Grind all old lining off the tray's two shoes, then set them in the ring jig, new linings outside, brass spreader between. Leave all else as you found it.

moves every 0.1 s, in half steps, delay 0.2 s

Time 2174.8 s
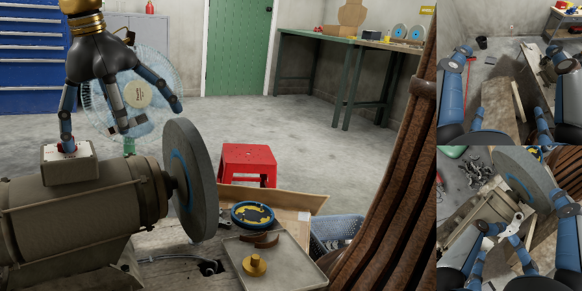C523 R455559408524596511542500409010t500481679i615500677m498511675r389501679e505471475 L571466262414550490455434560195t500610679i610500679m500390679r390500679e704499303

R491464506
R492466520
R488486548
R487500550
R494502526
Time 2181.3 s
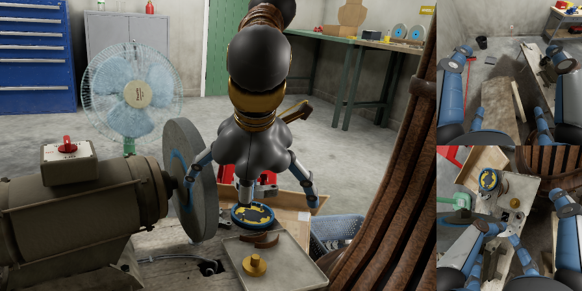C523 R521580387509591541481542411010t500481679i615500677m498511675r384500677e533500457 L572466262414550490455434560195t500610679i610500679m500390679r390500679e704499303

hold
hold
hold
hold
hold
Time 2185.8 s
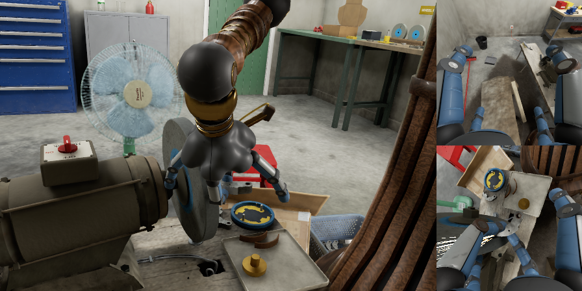C523 R510585397516589543482545413010t500480680i615500677m498509674r384500677e530498461 L572466262414550490455434560195t500610679i610500679m500390679r390500679e704499303

hold
hold
hold
hold
R499502496498498502500
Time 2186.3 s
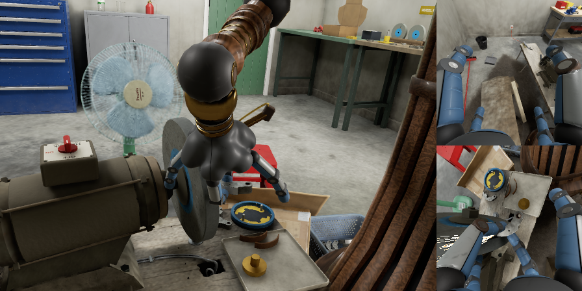C523 R510585397516589543482545413010t500480680i615500677m498509675r384500677e530498461 L572466262414550490455434560195t500610679i610500679m500390679r390500679e704499303

hold
hold
R497502497
hold
hold
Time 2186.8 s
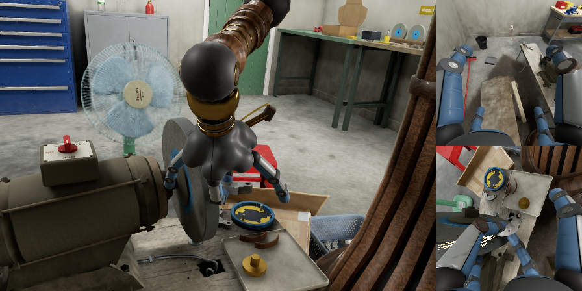C523 R510585397515589543482545412010t500480680i615500677m498509675r384500677e530498461 L572466262414550490455434560195t500610679i610500679m500390679r390500679e704499303

hold
hold
hold
hold
hold
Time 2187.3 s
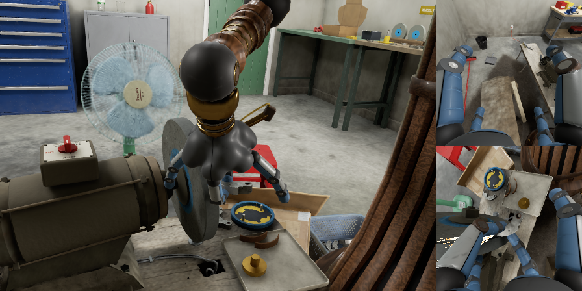C523 R510585397515589543482545412010t500480680i615500677m498509675r384500677e530498461 L572466262414550490455434560195t500610679i610500679m500390679r390500679e704499303

hold
hold
hold
hold
R497502495498500502500
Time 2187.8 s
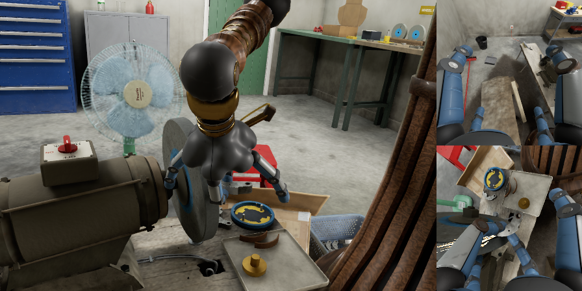C523 R510585397515589543482545412010t500480680i615500677m498509675r384500677e530498461 L572466262414550490455434560195t500610679i610500679m500390679r390500679e704499303

R495502495
Rt500519488m503487491
R495504497500498500500
hold
hold
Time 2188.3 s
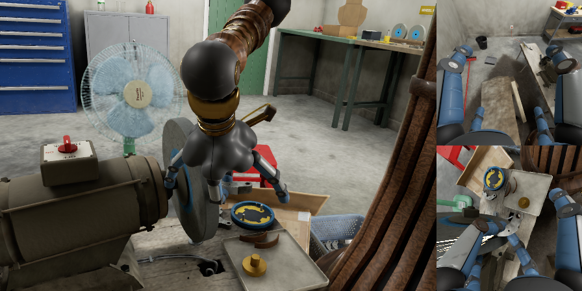C523 R510585397515590542481544412010t500479680i615500677m498509674r384500677e530498461 L572466263414550490455434560195t500610679i610500679m500390679r390500679e704499303

hold
hold
hold
R504500499
R511500502
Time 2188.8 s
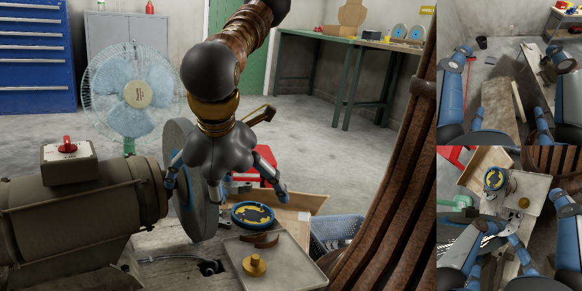C523 R510585397515589542482544412010t500479679i615500677m499509674r384500677e530498461 L572466262414550490455434560195t500610679i610500679m500390679r390500679e704499303

R515500503
R515500501500500502500
R514496491
R516492482500500500500
R511494483
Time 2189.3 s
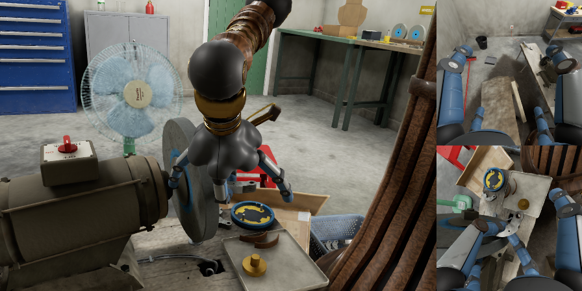C523 R513585398513590542481544412010t500480679i615500677m499509674r384500677e532499463 L572466262414550490455434560195t500610679i610500679m500390679r390500679e704499303

hold
hold
hold
hold
hold
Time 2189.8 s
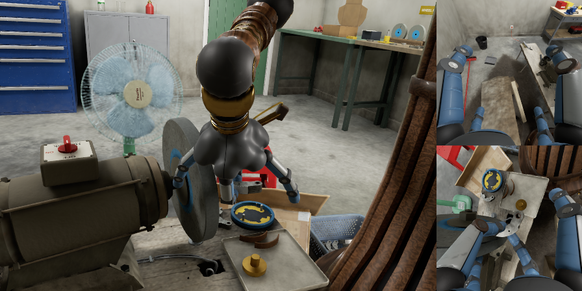C523 R514584395514590542482544412010t500480679i615500677m499509674r384500677e533499462 L572466262414550490455434560195t500610679i610500679m500390679r390500679e704499303

hold
hold
hold
hold
hold
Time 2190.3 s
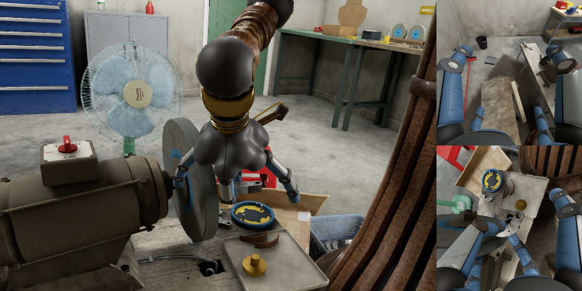C523 R514584395514590542482544412010t500480679i615500677m499509674r384500677e533499462 L572466262414550490455434560195t500610679i610500679m500390679r390500679e704499303

R513470493
R526440490498498500500t500519489m502487493
R531430499489486498500e495482550
R530436514479470497500
R528442526470458496500
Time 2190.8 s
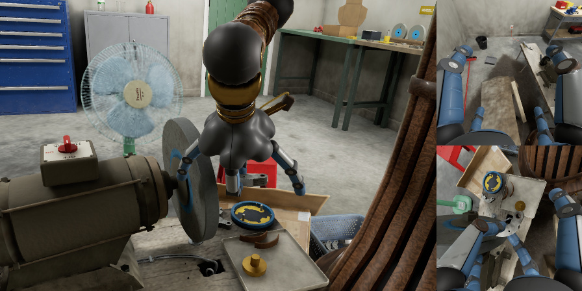C523 R518575394512591540483542411010t500480679i615500677m499510674r384500677e532498467 L572466262414550490455434560195t500610679i610500679m500390679r390500679e704499303

R528448535467450499500
R527452539466444502500
R529452539466442504500e490406631
R529452539469442509500e493394626
R526456535472448510500e503394616
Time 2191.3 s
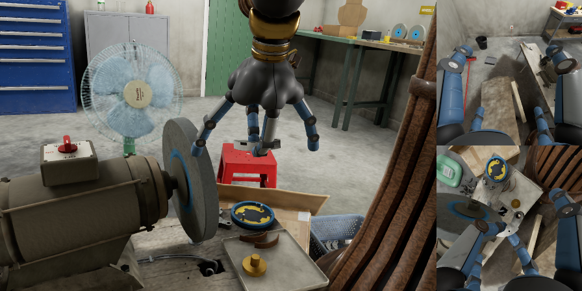C523 R525560402499599514526514404010t500480679i615500677m499510675r384500677e530481497 L572466263414550490455434560195t500610679i610500679m500390679r390500679e704499303

R517474521483468506500
R506492507494488501500
hold
hold
hold
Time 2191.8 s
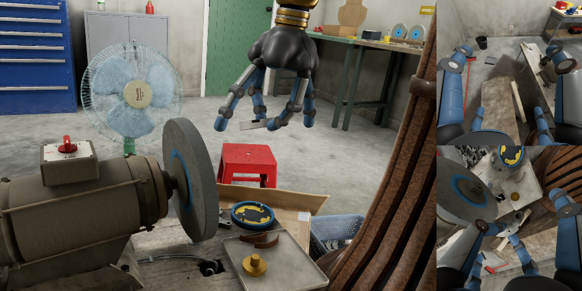C523 R530553408491599495554501416010t500480679i615500677m499510675r384500677e530467511 L572466262414550490455434560195t500610679i610500679m500390679r390500679e704499303

hold
R501500496
Rm501486492
hold
hold
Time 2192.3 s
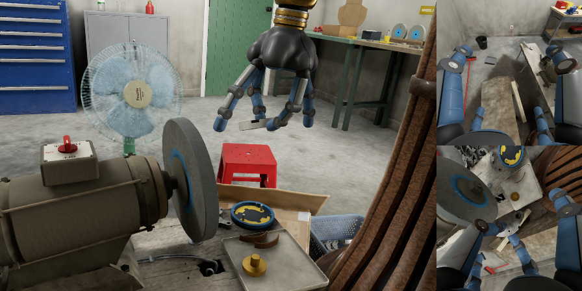C523 R530553408491599496554501416010t500480679i615500677m499510675r384500677e530467511 L572466262414550490455434560195t500610679i610500679m500390679r390500679e704499303

hold
hold
hold
hold
hold
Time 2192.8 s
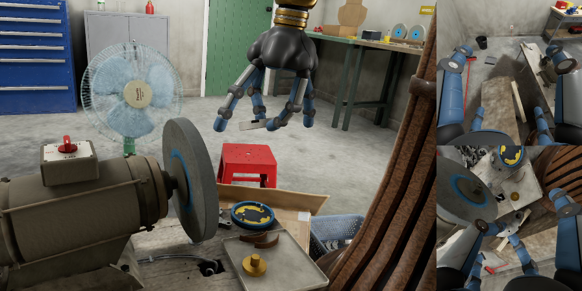C523 R530553408491599496554501416010t500480679i615500677m499510675r384500677e530467511 L572466262414550490455434560195t500610679i610500679m500390679r390500679e704499303

hold
hold
hold
hold
hold
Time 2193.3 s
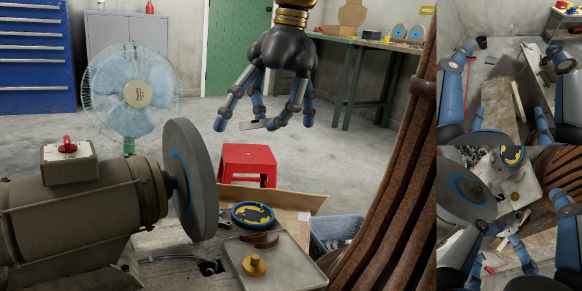C523 R529553408491599496554501416010t500480679i615500677m499510675r384500677e530467511 L572466262414550490455434560195t500610679i610500679m500390679r390500679e704499303

hold
hold
hold
hold
hold
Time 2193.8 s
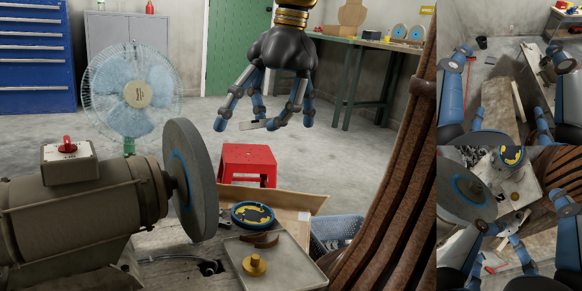C523 R529553408491599496554501416010t500480679i615500677m499510675r384500677e530467511 L572466262414550490455434560195t500610679i610500679m500390679r390500679e704499303

hold
hold
hold
hold
hold
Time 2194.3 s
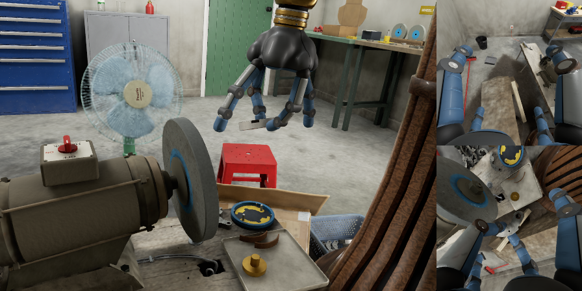C523 R530553408491599496554501416010t500480679i615500677m499510675r384500677e530467511 L572466262414550490455434560195t500610679i610500679m500390679r390500679e704499303

hold
hold
hold
hold
hold
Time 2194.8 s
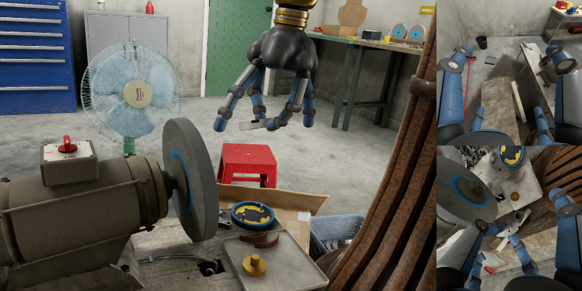C523 R530553408491599496554501416010t500480679i615500677m499510675r384500677e530467511 L572466262414550490455434560195t500610679i610500679m500390679r390500679e704499303

hold
hold
hold
hold
hold
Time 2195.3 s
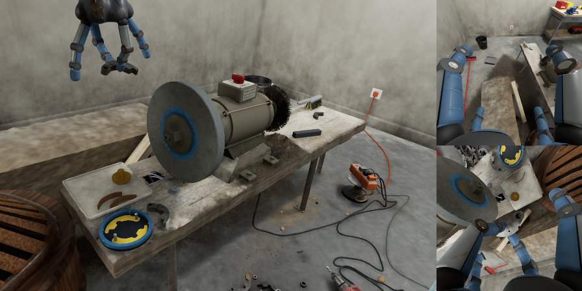C529 R437550443506599508417501555010t500480679i615500677m499510675r384500677e479465349 L339464559575550544566434463195t500610679i610500679m500390679r390500679e235497467

hold
hold
R505500507496504501500
R529494537481522504500
R556488567466542507500
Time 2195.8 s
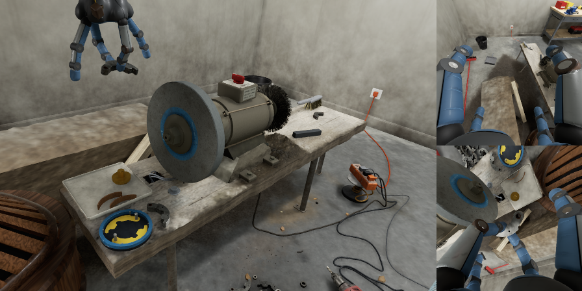C529 R437550443506600507417501555010t500480679i615500677m499510675r384500677e479465350 L339464559575550544566434463195t500610679i610500679m500390679r390500679e235497467

R573484580460548508500e503546613
R588486579462542506500e512524611
R599494557478520508500e519494565
R606502532494500511500
R612506519504488511500
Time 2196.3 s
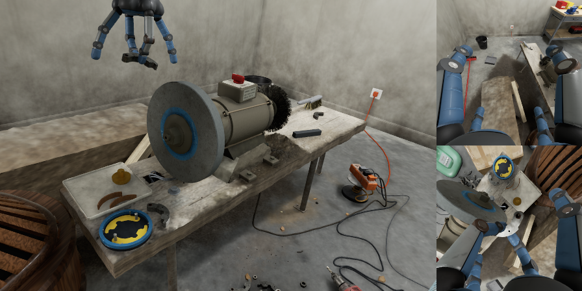C529 R455547459496597477439516578010t500480679i615500677m498510675r384500677e481474377 L339464559575550544566434464195t500610679i610500679m500390679r390500679e235497467

R613508515506484511500
R613508517508484512500
R613508517508486512500e504494499
R599514514506488509500e497506505
R577524512505488507500
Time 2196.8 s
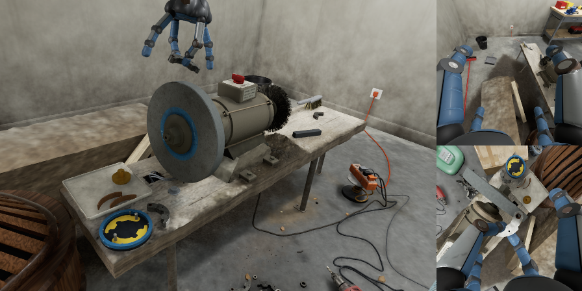C529 R486549464486597478429505570010t500480679i615500677m498510675r384500677e487467379 L339464559575550544566434463195t500610679i610500679m500390679r390500679e235497467

R545532509
R515536507502498498500
R501526515
R503510527
R508502532
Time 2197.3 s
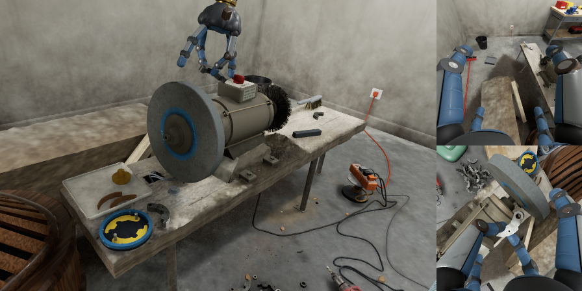C529 R500556466482596480425499566010t500480679i615500677m498510675r384500677e487467383 L339464559575550544566434463195t500610679i610500679m500390679r390500679e235497467

R514502529
R521502525
R529502520m501486491
R528498514
R523492507
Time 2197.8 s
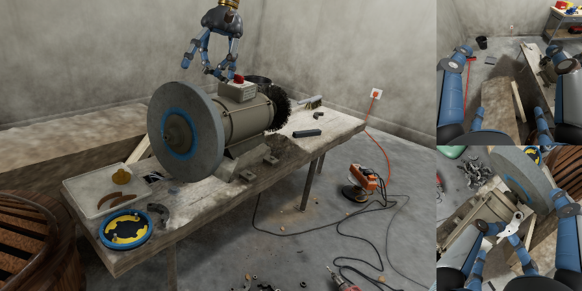C529 R503556472482596481425499566010t500480679i615500677m498510675r395500681e488466390 L339464558575550544566434463195t500610679i610500679m500390679r390500679e235497467

R516474501
R509460496
R519472475
R534492456e496504460
R528502465e490512469
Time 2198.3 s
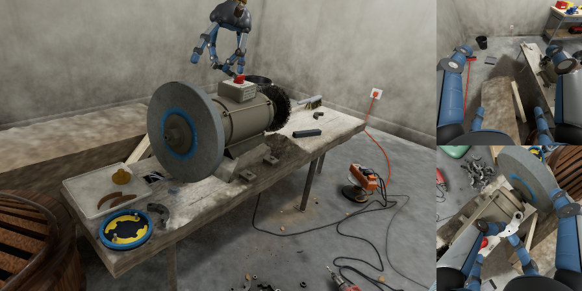C529 R509550472483597481424499566010t500480679i615500677m498510674r385500677e491462389 L339464559575550544566434463195t500610679i610500679m500390679r390500679e235497467

hold
R500502502
hold
hold
hold
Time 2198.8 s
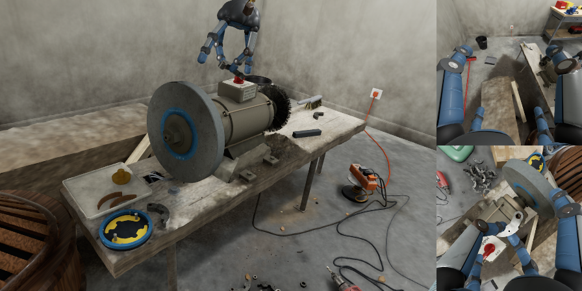C529 R513550466482597481425499566010t500480679i615500677m498510674r385500677e490464385 L339464559575550544566434463195t500610679i610500679m500390679r390500679e235497467

hold
hold
hold
hold
hold
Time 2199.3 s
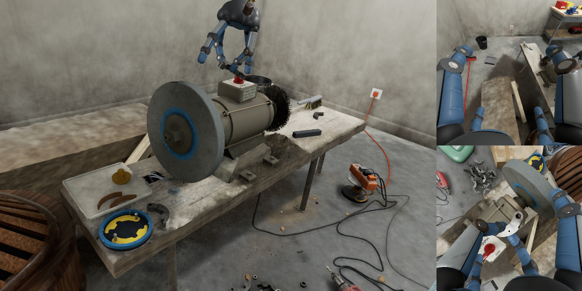C529 R513550466483597481425499566010t500480679i615500677m498510674r385500677e490464385 L339464559575550544566434463195t500610679i610500679m500390679r390500679e235497467

hold
hold
hold
hold
hold
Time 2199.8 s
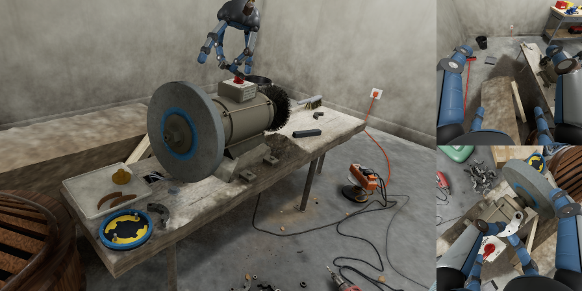C529 R513550466483597481425499566010t500480679i615500677m498510674r385500677e490464385 L339464559575550544566434463195t500610679i610500679m500390679r390500679e235497467

hold
R498518502
R498534502
R496532509
R496518518
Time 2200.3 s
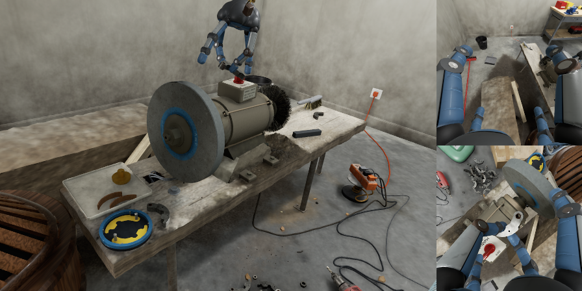C529 R513553466482597481425499566010t500480679i615500677m498510674r385500677e489465386 L339464559575550544566434463195t500610679i610500679m500390679r390500679e235497467

R491508523
R487502524
R481500525
R475500523
R469500520
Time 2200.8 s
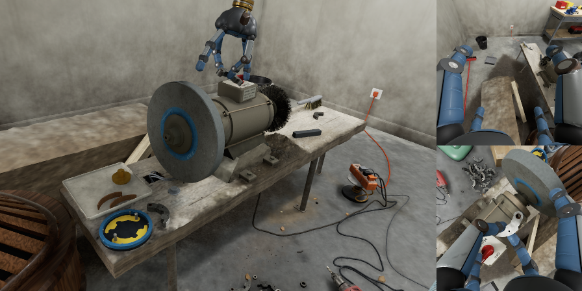C529 R512556470483597480426500567010t500480679i615500677m498510674r386494678e488466390 L339464558575550544566434463195t500610679i610500679m500390679r390500679e235497467

R466500517
R467498512
R474490505
R489470502
R502454502
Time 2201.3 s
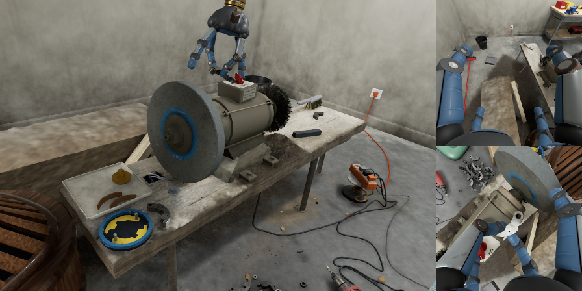C529 R505555473483597481425500567010t500480679i615500677m498510674r383499676e487467391 L339464559575550544566434464195t500610679i610500679m500390679r390500679e235497467

R504466503
hold
hold
hold
hold
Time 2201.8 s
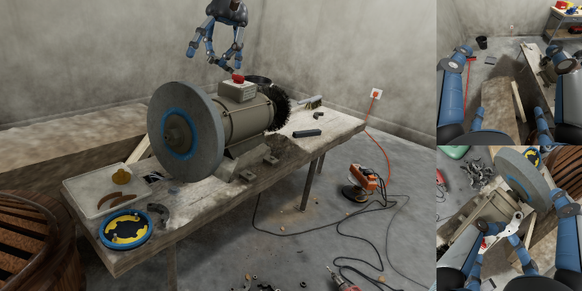C529 R505549473483597481425500566010t500480679i615500677m498510674r384500677e489465389 L339464559575550544566434463195t500610679i610500679m500390679r390500679e235497467

R490500500
R443498488497506493500
R391496474492514488500
R362494466493516486500
R360494467493516486500e457550452
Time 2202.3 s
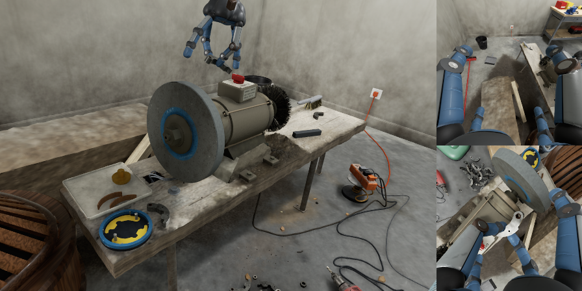C529 R497548471485597480427503568010t500480679i615500677m498510674r384500677e486468384 L339464559575550544566434463195t500610679i610500679m500390679r390500679e235497467

R360496467493516486500e454550464
R363500470491518486500e456546477
R370518477487522485500e467534499
R380540490483526482500e466538526
R407572507480532479500e455548552
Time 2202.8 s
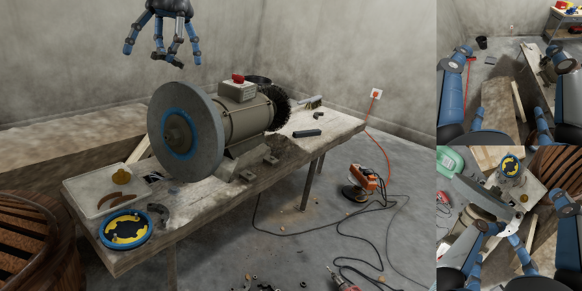C529 R461547462496597476441517579010t500480679i615500677m498510674r384500677e475480378 L339464559575550544566434463195t500610679i610500679m500390679r390500679e235497467

R434594523478536477500e446552566
R456584524479528481500
R468562518487520485500
R476550516491516486500
R476550516493516486500e439540518
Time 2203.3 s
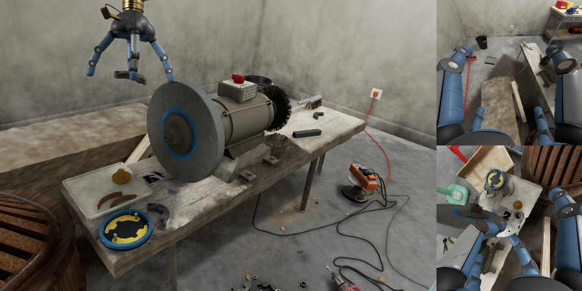C529 R441568464505591458471542586010t500480679i615500677m498510674r384500677e462492395 L339464559575550544566434463195t500610679i610500679m500390679r390500679e235496467

R482536510494512491500e438540504
R491516506
R499502504
hold
hold
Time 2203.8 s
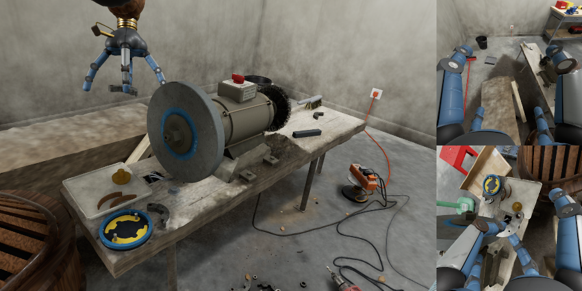C529 R438575466507588453482547586010t500480679i615500677m498510674r384500677e452499399 L339464559575550544566434463195t500610679i610500679m500390679r390500679e235497467

hold
hold
R499502504
hold
hold
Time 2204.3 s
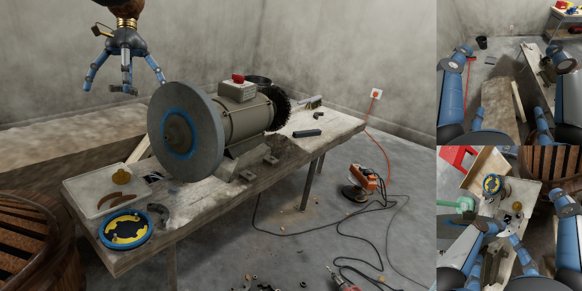C529 R438575466507588454481547586010t500480679i615500677m498510674r384500677e452499399 L339464559575550544566434463195t500610679i610500679m500390679r390500679e235497467

hold
hold
hold
hold
hold
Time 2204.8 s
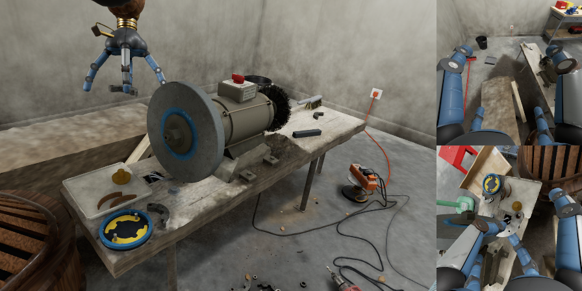C529 R438575466507588454481547586010t500480679i615500677m498510674r384500677e452499399 L339464559575550544566434463195t500610679i610500679m500390679r390500679e235497467

R518512493497500504500
R538522483495500505500
R547526479495500505500
R541524480495500505500
R532518484
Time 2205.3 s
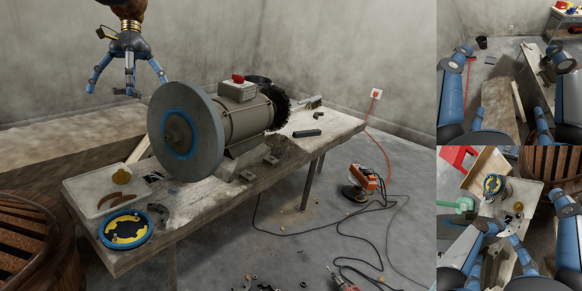C529 R443578463505587452480548585010t500480679i615500677m498510674r384500677e454498397 L339464559575550544566434463195t500610679i610500679m500390679r390500679e235497467

R522512490
R513506497500500500500
R504504501
hold
hold
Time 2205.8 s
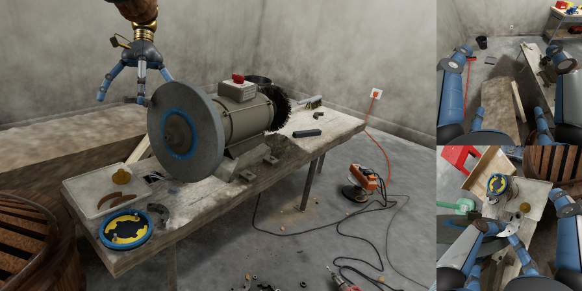C529 R450581459503587450479549585010t500480679i615500677m498510674r384500677e456497395 L339464559575550544566434463195t500610679i610500679m500390679r390500679e235497467

hold
hold
hold
hold
hold
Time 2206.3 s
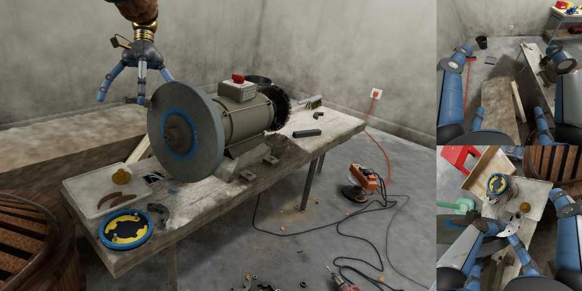C529 R449581459503587450479549585010t500480679i615500677m498510674r384500677e456497395 L339464559575550544566434463195t500610679i610500679m500390679r390500679e235497467

hold
R503502505495500503500
R506502509491500506500
R506502509
R504502509498500502500e494504499
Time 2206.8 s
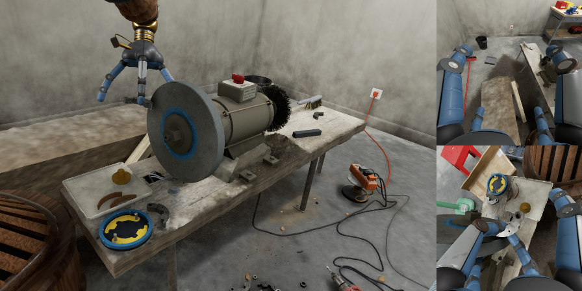C529 R450581460502586449478550584010t500480679i615500677m498510674r384500677e456496398 L339464558575550544566434463195t500610679i610500679m500390679r390500679e235497467

R505500507e483512492
R503500507e479514492
R503502507e487508493
R503502507500500500500t500518489m502485490
hold
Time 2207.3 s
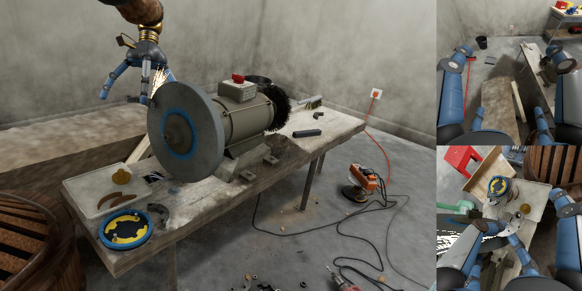C529 R451581461500585447478552583010t500480679i615500677m497509674r384500677e452499399 L339464558575550544566434463195t500610679i610500679m500390679r390500679e235497467

hold
R501502504
hold
Rm504486491
hold
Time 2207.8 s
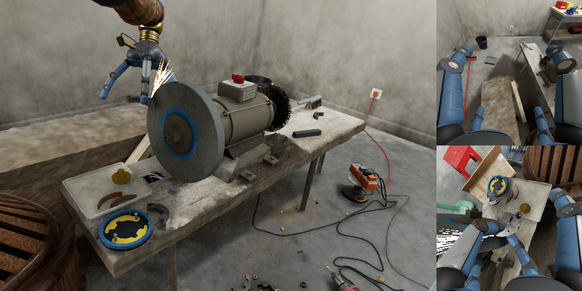C529 R451581461500585447478552583010t500479680i615500677m497509674r384500677e452499399 L339464559575550544566434463195t500610679i610500679m500390679r390500679e235497467

hold
hold
R501502504500498498500
hold
R501502504500500500500
